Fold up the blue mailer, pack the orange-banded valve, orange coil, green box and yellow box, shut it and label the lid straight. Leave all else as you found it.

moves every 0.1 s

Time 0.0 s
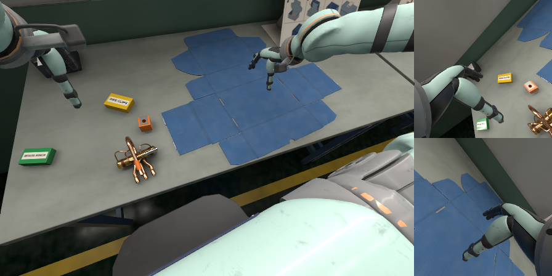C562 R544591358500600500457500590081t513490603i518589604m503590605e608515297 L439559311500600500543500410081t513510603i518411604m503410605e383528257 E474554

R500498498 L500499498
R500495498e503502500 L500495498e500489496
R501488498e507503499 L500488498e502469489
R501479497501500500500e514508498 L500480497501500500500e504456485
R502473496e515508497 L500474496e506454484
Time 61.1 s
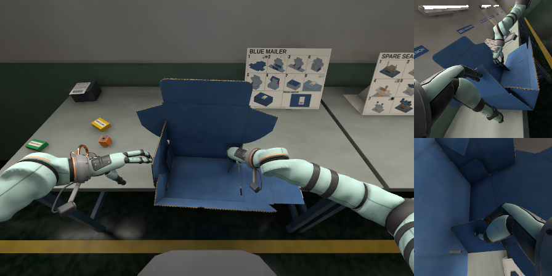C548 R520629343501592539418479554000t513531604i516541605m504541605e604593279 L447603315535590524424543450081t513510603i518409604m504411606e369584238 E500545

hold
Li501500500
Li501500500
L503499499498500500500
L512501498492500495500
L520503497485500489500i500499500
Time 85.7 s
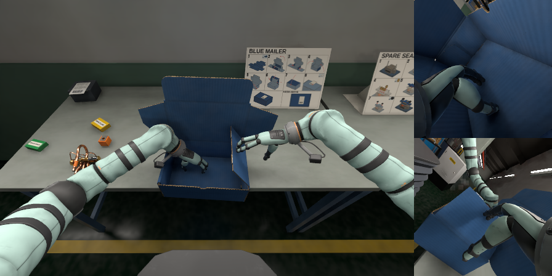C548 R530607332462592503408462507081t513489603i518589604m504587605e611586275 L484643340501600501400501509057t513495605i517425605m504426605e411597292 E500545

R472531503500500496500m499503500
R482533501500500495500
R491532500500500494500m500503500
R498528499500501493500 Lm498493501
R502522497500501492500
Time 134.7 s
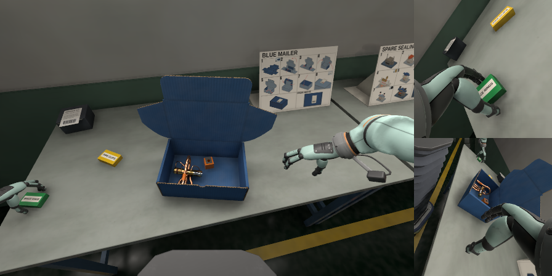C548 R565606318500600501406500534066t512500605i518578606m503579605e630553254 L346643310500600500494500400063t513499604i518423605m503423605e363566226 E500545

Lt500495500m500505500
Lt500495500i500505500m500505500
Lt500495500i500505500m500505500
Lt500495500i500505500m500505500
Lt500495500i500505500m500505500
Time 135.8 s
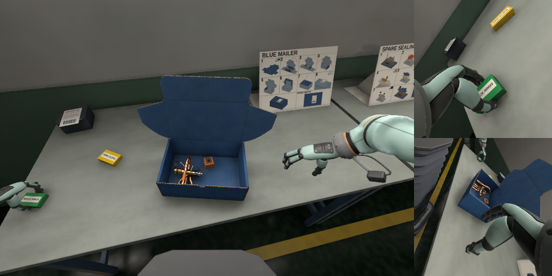C548 R565606318500600501406500534066t512500605i518578606m503579605e630553254 L346643310500600500494500400041t513489604i518435605m503434605e363566226 E500545

hold
L501498499t501486498i499510499m500506499
Le504514495
Le508525491
L500495499e508524492
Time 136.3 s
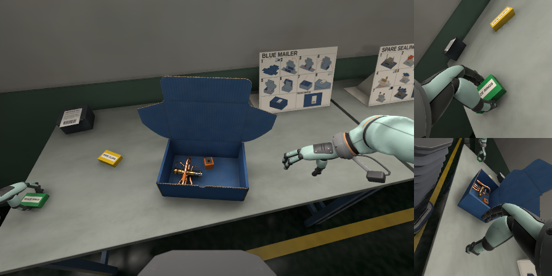C548 R565607318500600501406500534066t512500605i518578606m503579605e630553254 L347643310500600500494500400040t513488604i517435605m503435605e365572224 E500545

L500481499e504508491
L500464499
L500452499
L503448500
L514451503500503499500
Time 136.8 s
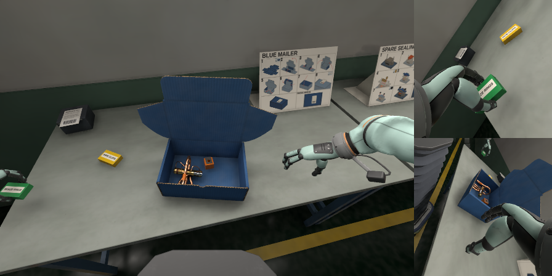C548 R565606318500600501406500534066t512500605i518578606m503579605e630553254 L347622311500600500493500400040t513488604i517436605m503435605e363564220 E500545

L526459507500507499500
L538474511500510500500
L547487514500512500500
L551494515500513499500
L552496515500514499500
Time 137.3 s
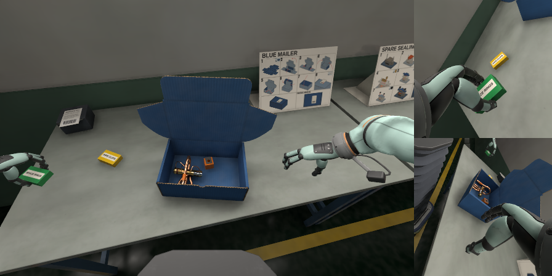C548 R565606318500600501406500534066t512500605i518578606m503579605e630553254 L370612318500600500473500404040t513488604i517436605m503435605e362555223 E500545

L552496515500514499500
L553496515500514499500
L552496515501513499500
L552496515501513499500
L552496514500514499500
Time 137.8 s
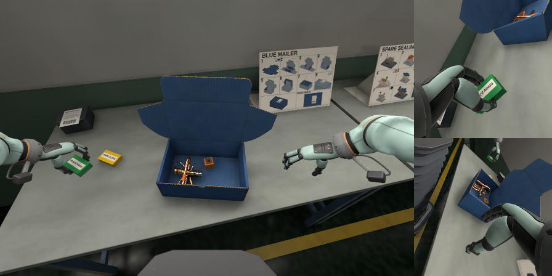C548 R565606318500600501406500534066t512500605i518578606m503579605e630553254 L398611326500600499450499414040t513488604i517436605m503435605e361553238 E500545

L552496514500514499500
L552496515501514499500
L553496515501514499500
L553496513501513499500e515530538
L553497511500513499500
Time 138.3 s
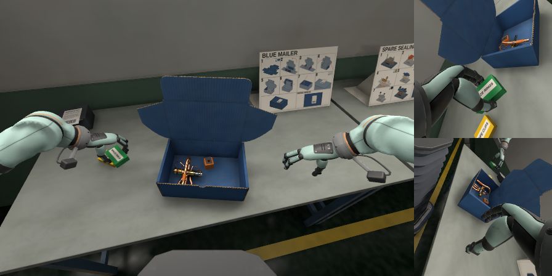C548 R565606318500600501406500534066t512500605i518578606m503579605e630553253 L427610334500600500429500429040t513488604i517436605m503435605e366567257 E500545

L553497506500514500500
L553497500501514500500
L553497495501513499500
L553498492500513499500
L552498491500513499500
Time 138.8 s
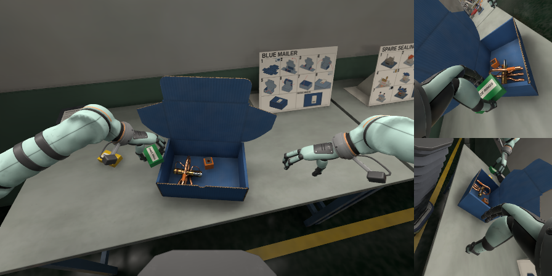C548 R565606318500600501406500534066t512500605i518578606m503579605e630553253 L456610333500600500414500449040t513488604i517436605m503435605e377576276 E500545

L552498490500513499500e529515529
L552498490500513499500e533514529
L552498491501513499500e535510529
L552497491501513499500e537508528
L552498490500513500500e540507526
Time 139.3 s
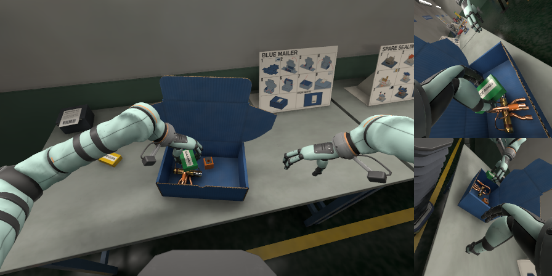C548 R565606318500600501406500534066t512500605i518578606m503579605e630553253 L485609328500600500404500472040t513488604i517436605m503435605e395582292 E500545

L552498490500513500500
L551498490500513499500
L549502490500513499500
L544509492501511499500
L527522495501507499500
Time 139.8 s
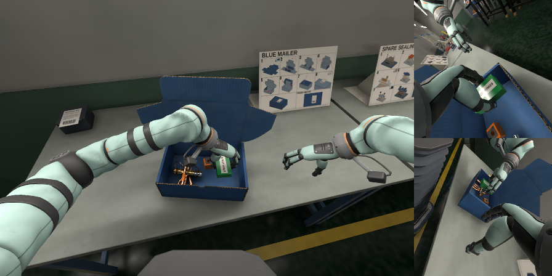C548 R565607318500600501406499534066t512500605i518578606m503579605e629553253 L511613324500600500400500495040t513488604i517436605m503435605e418584303 E500545

L510535497e512525488
L501542498
L498543499
L498538499t500486498i500509498
L499531499
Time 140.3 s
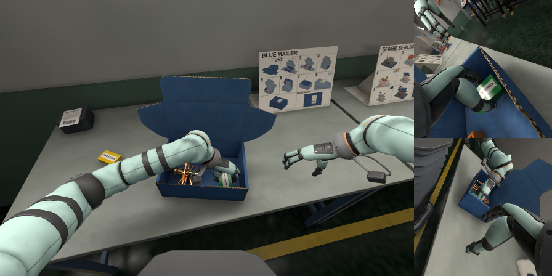C548 R565606318500600501406499534066t512500605i518578606m503579605e630553253 L513635323500600500400500496040t513488604i517436605m503435605e423596296 E500545

L499523499
L499516499
L499507499
hold
hold
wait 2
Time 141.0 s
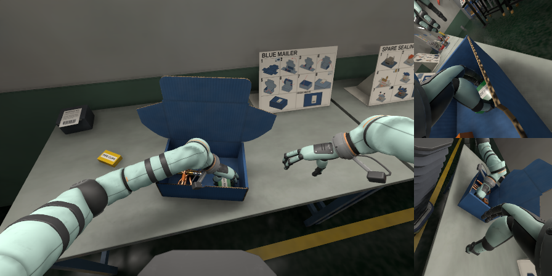C548 R565606318500600501406499534066t512500605i518578606m503579605e629553253 L512641323500600500400500496040t512488604i518436605m503435605e424599293 E500545

L498499499
hold
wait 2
Lt500493499i500505499m500503499
L499497499t499500500i500501500m500501500
L499494499t500501500i500499500m500499500
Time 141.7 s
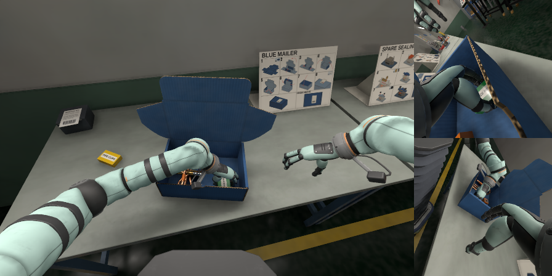C548 R565606318500600501406499534066t512500605i518578606m503579605e629553253 L512641323500600500400500496042t512490604i518435605m503435605e423599293 E500545

L499489499t500501500i500498500m500498500
L499477500t500501500i500497500m500497500
L499464500t500502500i500497500m500497500
L499455499t500508500i500492500m500491500e498481514
L498451499t501512500i500487500m500487500
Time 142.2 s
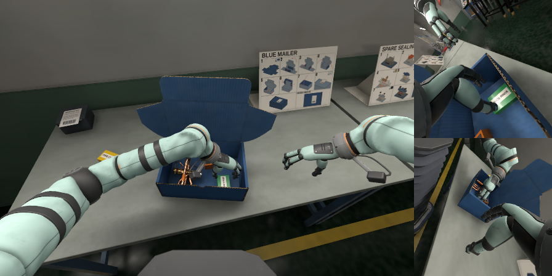C548 R565607318500600501406499534066t512500605i518578606m503579605e629553253 L512624324500600500400500496053t512494605i518429605m503428606e422593298 E500545

L491453501499498500500t501515500i500485501m500484500
L481460504499496500500
L468476507500492500500i500494500
L456492510500488500500
L450500511500487500500e461501482
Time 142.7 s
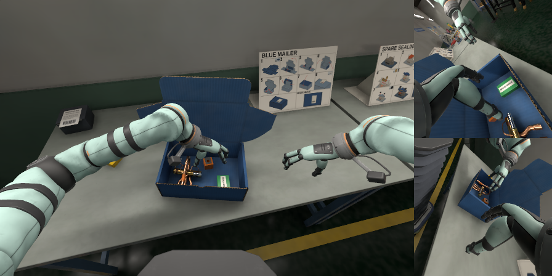C548 R565607318499600501406499534066t512500605i518578606m503579605e629553253 L496611328501600500402501481080t513507604i518415606m503415606e409583299 E500545

L449502512499487500500e463501479
L450502512499486500500e465498479
L451501512500486500500e466495478
L451501512500487501500e469494478
L451501512500487501500e472493477
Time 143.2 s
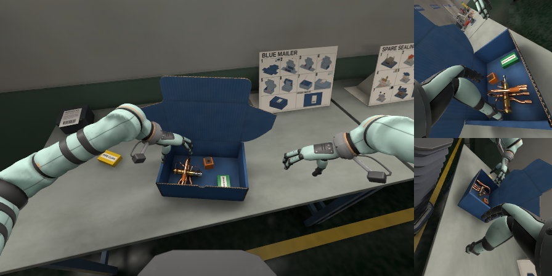C548 R565606318500600501406499534066t512500605i518578606m503579605e630553253 L469612335501600500410501457080t513507604i518415605m503415606e390582287 E500545

L450501512500487500500e474493476
L450501512500486500500
L451501511500486501500
L451501511500487501500
L451501512500487500500
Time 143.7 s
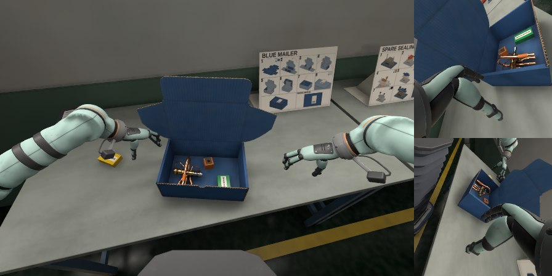C548 R565607318500600501406499534066t512500605i518578606m503579605e630553253 L442613342501600500424501435080t513507604i518415605m503415606e377577274 E500545

L451501512500487500500
L451501512500486501500
L451501511500486501500e491495485
L451501511500487501500
L451502511500486501500
